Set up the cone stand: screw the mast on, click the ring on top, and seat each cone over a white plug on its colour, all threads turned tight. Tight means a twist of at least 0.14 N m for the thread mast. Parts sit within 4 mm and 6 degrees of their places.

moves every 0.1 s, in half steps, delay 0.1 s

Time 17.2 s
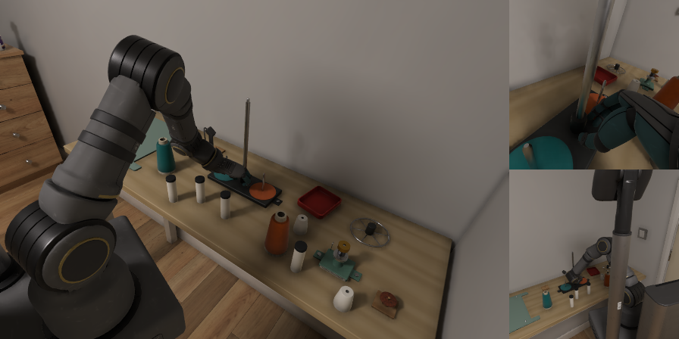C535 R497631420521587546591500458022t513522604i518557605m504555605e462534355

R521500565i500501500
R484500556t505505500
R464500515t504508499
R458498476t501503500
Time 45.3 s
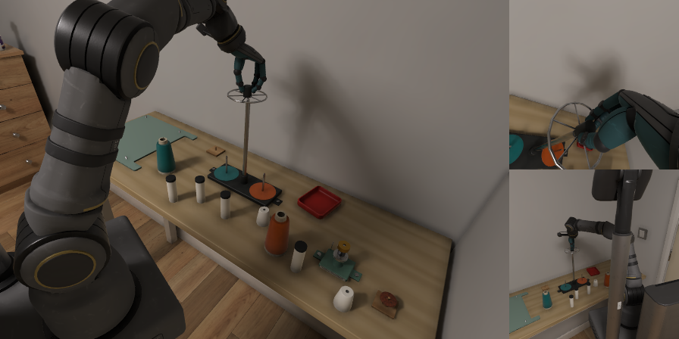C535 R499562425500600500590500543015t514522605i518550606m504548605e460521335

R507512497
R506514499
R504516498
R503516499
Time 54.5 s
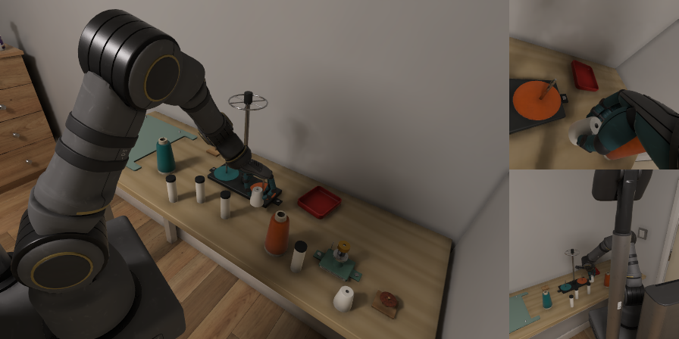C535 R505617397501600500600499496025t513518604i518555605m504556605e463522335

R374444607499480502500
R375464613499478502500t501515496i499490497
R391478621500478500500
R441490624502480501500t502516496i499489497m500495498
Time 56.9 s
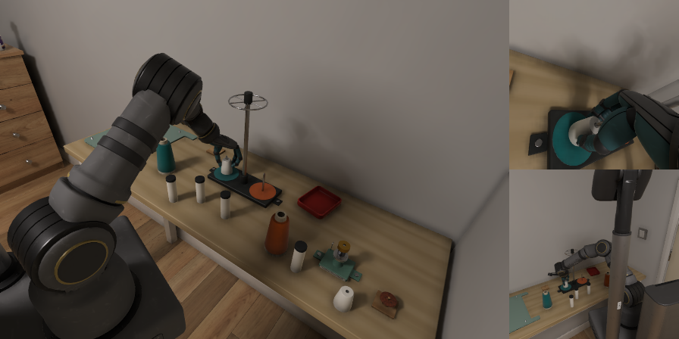C535 R485628435500600503598499518024t513518604i518555606m503556605e468541359

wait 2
R501498498t500513497i499492497m500497499
Rt500504499i500497499m500499499
R501496498t500499500i500501500m500501500
R501490498t500499500i500501500m500501500
R501470498t500499500i500502500m500502500
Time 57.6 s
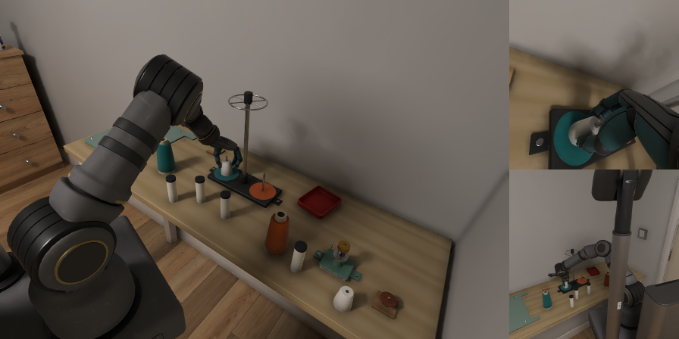C535 R485628435500600503598499518027t513517604i518556605m503556605e468542359

R496446502498498499500t500498500i500502500m500503500
R477422514493490496500t500495500i500507500m500507500
R451408526487482494500t500490500i500513500m500512500
R412414535481472493500t500486500i500516500m500515500
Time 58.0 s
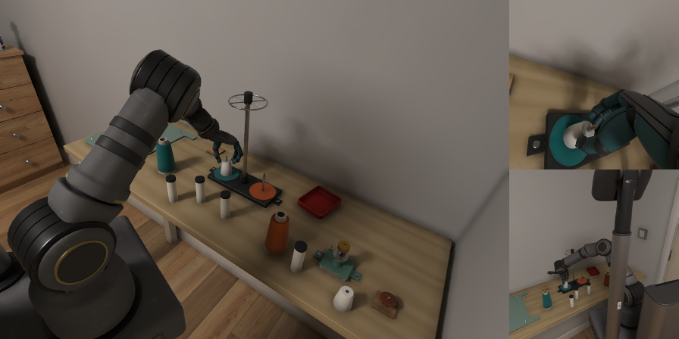C535 R484622436501600502598499519033t513515604i518560606m503560605e467539358

R382426535476464490500t500487500i500515500m500515500
R359442522474460489500t500492500
R347452511472458487500t500497500
R344452501472458487500
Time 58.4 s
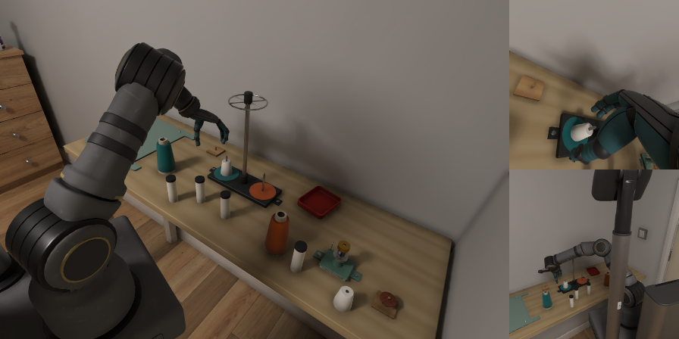C535 R465609441508599490592497538066t513500605i518578606m503578605e458538361

R347454499472460487500
R363472500476464490500
R388494501478468491500
R426516501483476494500
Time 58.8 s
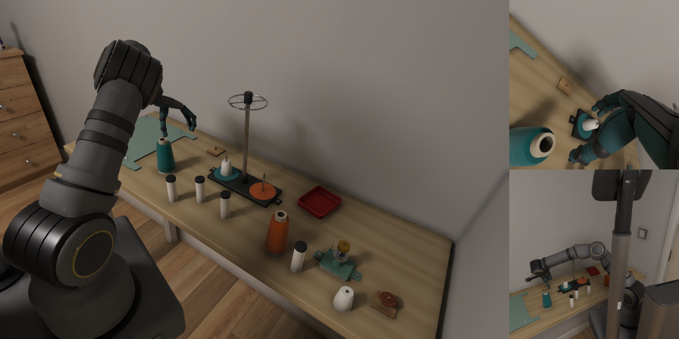C535 R442603441518596479582498557067t513500605i518579606m503579605e448539366

R460524501489484495500
R484522499
hold
hold
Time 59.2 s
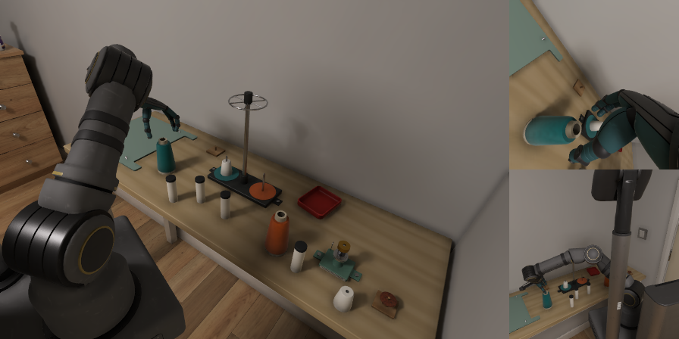C535 R435606441522594474577500564067t513500605i518579606m503579605e445542368

hold
hold
R503518499t500502500i500499500m501497501
R503536499t500505500i500496500m501495501
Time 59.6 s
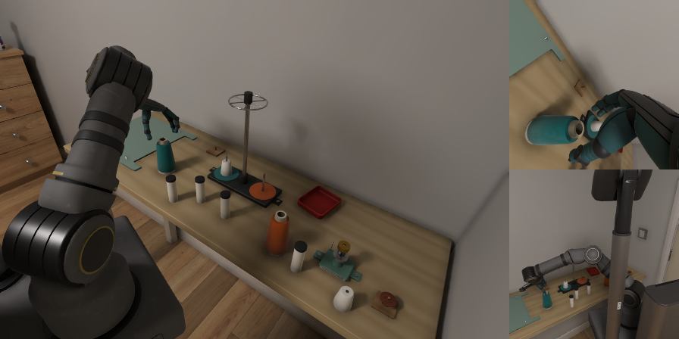C535 R435606441522594474576499565067t513500605i518579606m503579605e445542368

R503556499m500495500
R503562499t500504500i500496500m500495500
R503560499t500504500i500496500m500495500
R501550498t500504500m500495500
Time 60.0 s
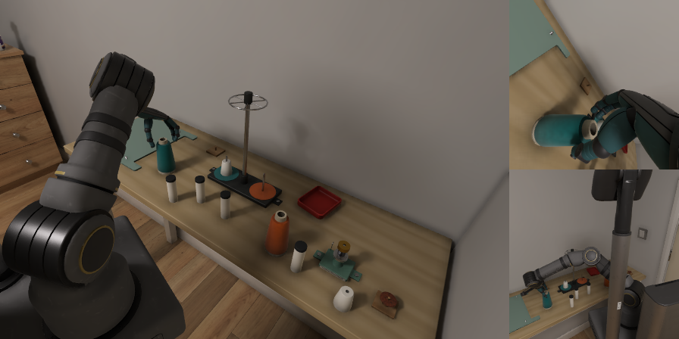C535 R435615441522594474576500565057t513505605i518574606m503573605e445544370

R501532498t500504500i500496500m500495500
R501516498t500504500i500496500m500495500
Rt500504500i500496500m500495500
Rt500499500i500496500m500495500
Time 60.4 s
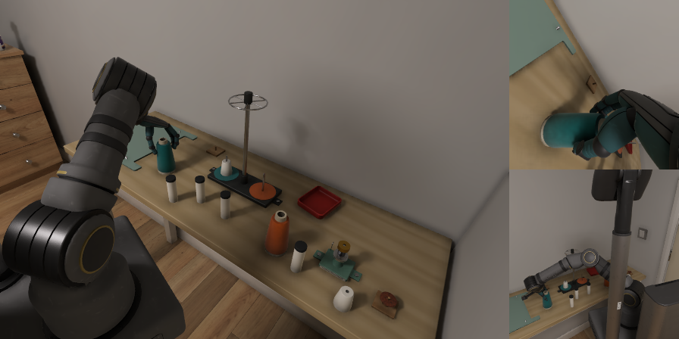C535 R435620441522594474576500565047t513509605i518569606m504566606e445547371

Rt500499500i500495500m500494500
Ri500495500m500494500
Ri500495500m500499500
Ri500494500
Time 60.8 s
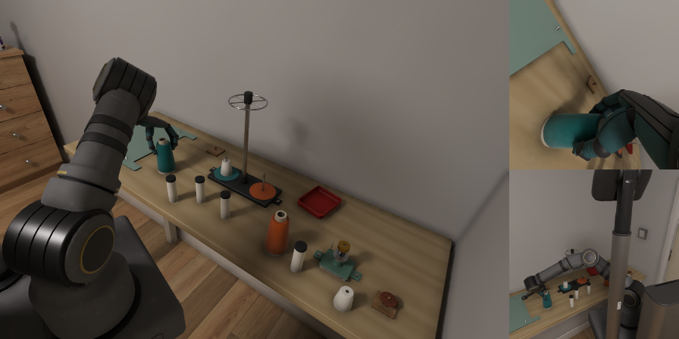C535 R435620441522594474576499565042t513508605i518564606m503561606e445547371

Ri500494500
Rt500505500i500497499m500497499
Rt501511500i500495499m500495499
Rt501516499i499492498m500494499
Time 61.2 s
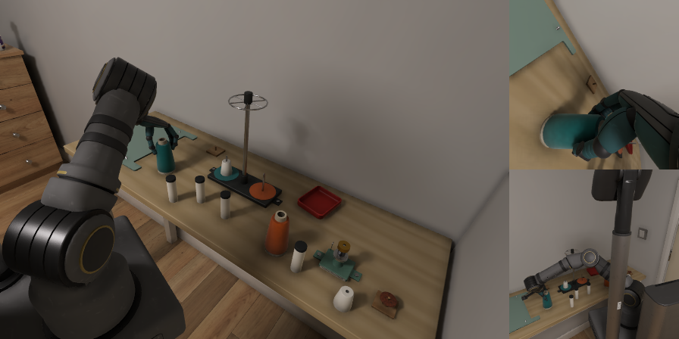C535 R435620441522594474576499565041t513508605i518561606m504561605e445547371

Rt501515498
Rt501516498i499490498m500493498
R503496499t501515498
R510476499
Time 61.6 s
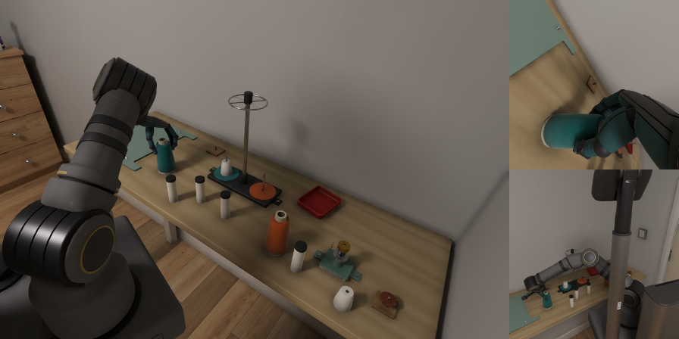C535 R435620441522594474576500565039t513510605i517561606m503560606e445547371

R523452498499502502500
R559432497499506502500
R596422494500512500500
R627416492500518500500
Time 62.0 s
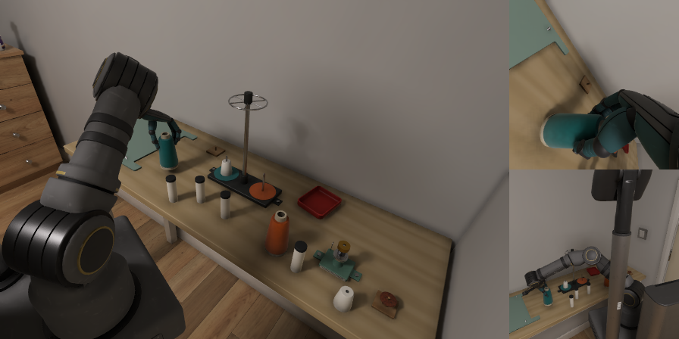C535 R440613441521594474577500564039t513509605i517561606m503560606e447544369

R641412489500522500500
R648414486500524500500
R652420484500526500500
R646442481500524500500
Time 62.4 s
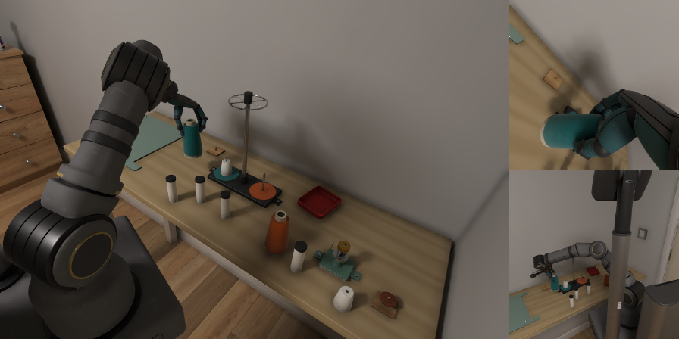C535 R464599439518594471585500553039t513509605i517561606m503560606e456538362

R636466479500520500500t499515498i500490498
R607496480500516500500
R575512486
R541516490498506499500
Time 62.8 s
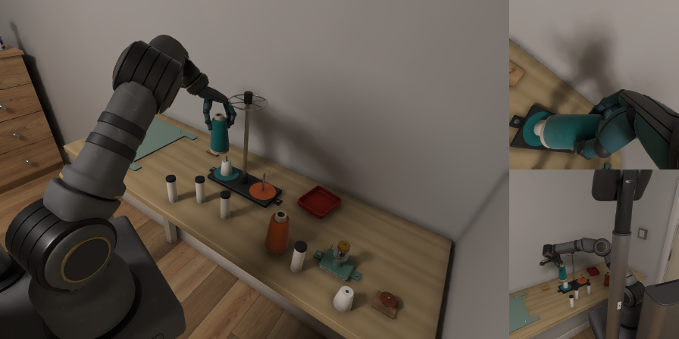C535 R481595437515594470589501545039t512509605i518561606m503560606e461537360

hold
R508504498
hold
hold
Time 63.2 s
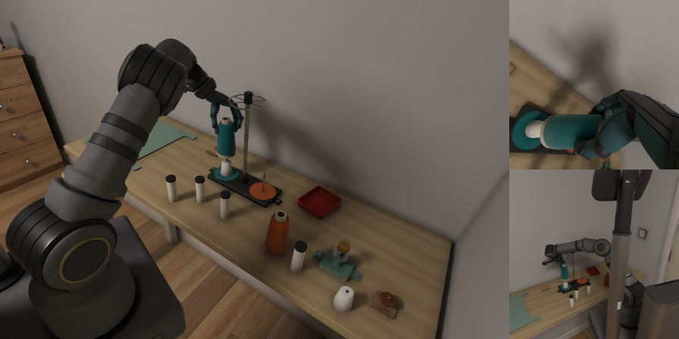C535 R485597436515594469590500543039t512509605i518560606m503560606e462538360

hold
R501518498503500499500
R503536499
R503556499
R503564499
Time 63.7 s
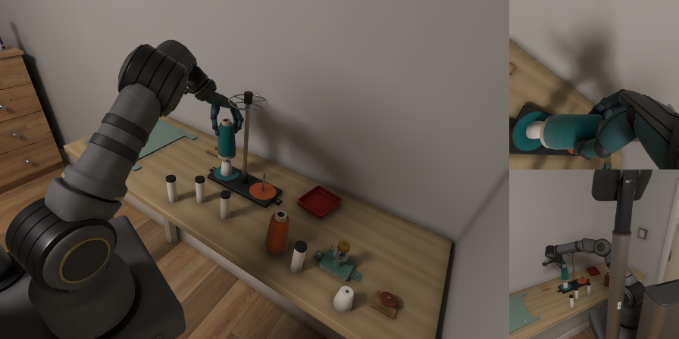C535 R485600436515594469590500543039t512509605i518560606m503560606e463539360

R500562500
R501554498
R500546500t502516498
R501540498
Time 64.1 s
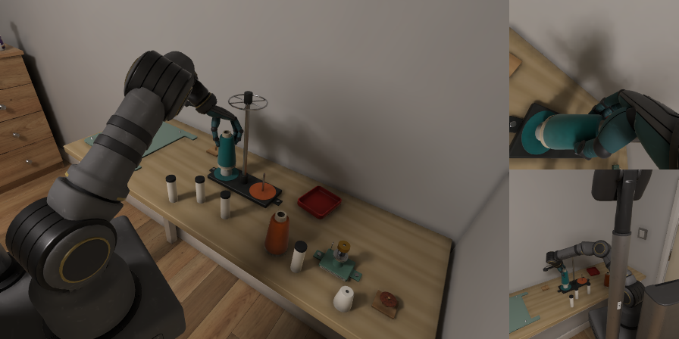C535 R485609436515594470590500543039t512509605i518560606m503560606e464541362

R501534498
R501528498
R501518498
hold
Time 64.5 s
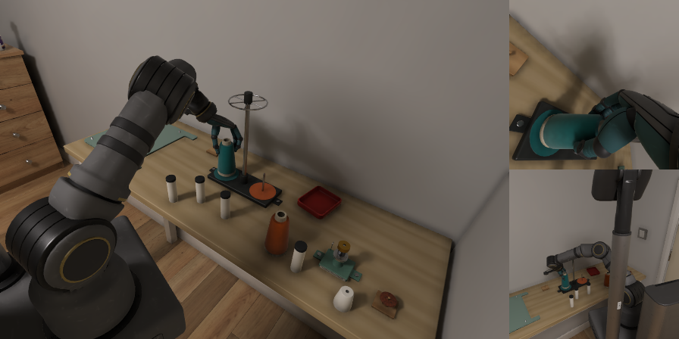C535 R485615436515594470590500543039t513509605i518561606m503560606e464543363

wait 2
Rt500508499i500495499m500497499
R501498498t501500500i500499500m500499500
R501496498t500499500i500501500m500501500
R501490498t500499500i500502500m500502500
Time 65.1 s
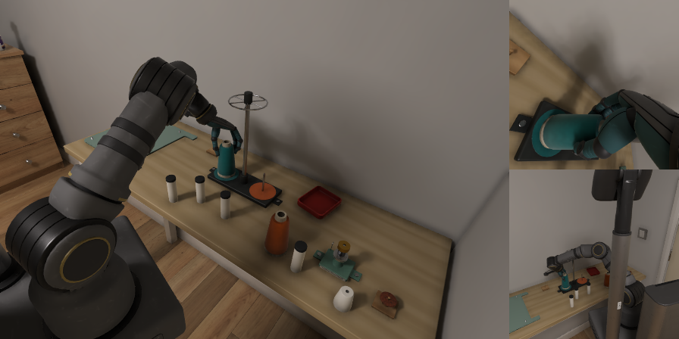C535 R485616436515594470590500543041t513507604i518561606m503560606e464544363

R501468498t500499500i500503500m500503500
R500440493503504499500t500498500i500503500m500503500
R485416467504510500500t500493500i500511500m500512500
R465404436506516499500t500495500
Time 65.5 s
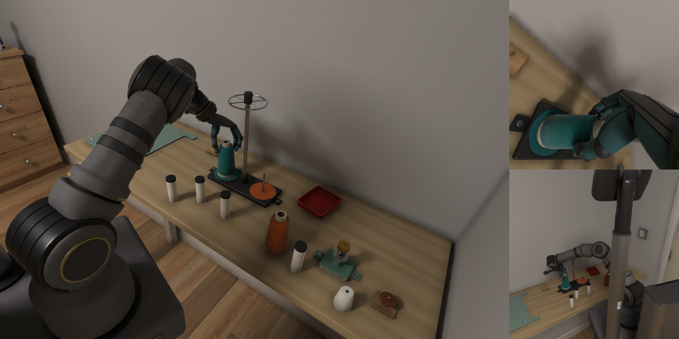C535 R485612436515594470590500543045t513506604i518564606m503563606e464542362

R443412398507520500500t500499500
R430428371507524500500t500503500
R435444351509530501500
R453454338510534499500
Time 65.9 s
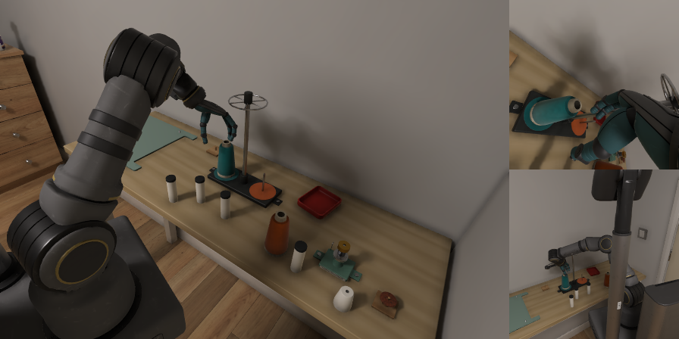C535 R477599424512595473594498535058t513503604i518574606m503573606e460530351

R492462332510538499500
R529468332510540499500
R571478341510540499500
R599484352512540500500
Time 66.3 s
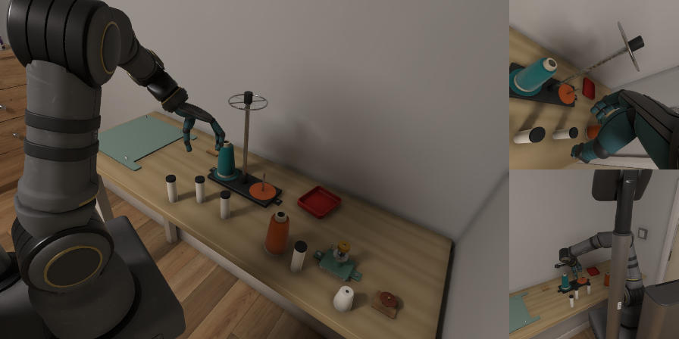C535 R473592399508597477598496517057t513505605i518574606m503574606e448517331

R618488364512538500500
R627490369512538500500
R631494374512536500500
R634502376513536499500
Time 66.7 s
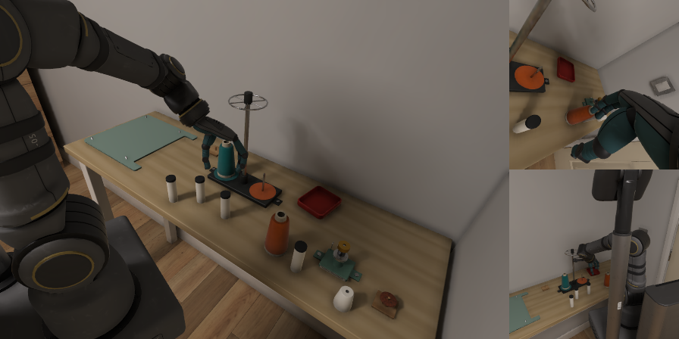C535 R489590378504598482600496496057t513505605i518574606m503574606e432515318

R636512380513536499500
R638524386511536497500
R639538391511536497500
R640552397511534497500
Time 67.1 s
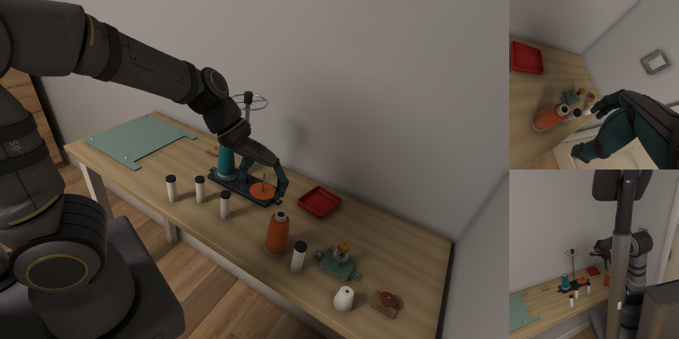C535 R513592357500599489596497474057t513505605i518574606m503574606e435514318

R640566404511532497500
R639574410510530499500
R638582414508530498500
R634586418508528498500
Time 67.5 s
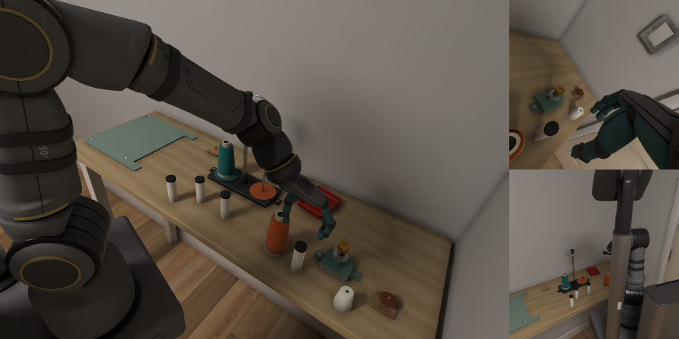C535 R531600344499600495591498459057t513505605i518574606m503574606e448515320

R617590429507524497500
R592592444507520497500
R560580464504514498500
R533564481504510498500
